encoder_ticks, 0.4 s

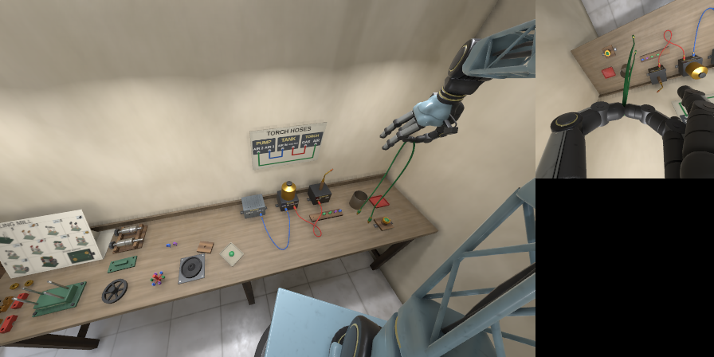R joints 16 11 3 93 -1 60 -107, 710 -147 1445, 26 -6 -96, -8 99 -8, 0, tips 0 -12 159, 30 95 176, 0 8 161, -30 94 176. Torso joints 660. Base. Head 15 45. Camera 19 225 1814, 68 19 -71, 27 -96 0
2227,2170,2088,3111,2037,2735,828,0,0,-12,159,30,95,176,0,8,161,-30,94,176,660,0,0,2048,2223,2559

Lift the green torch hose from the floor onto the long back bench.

2227,2170,2088,3110,2037,2736,828,0,0,0,151,30,94,176,0,-13,147,-30,94,176,660,0,0,2048,2223,2559
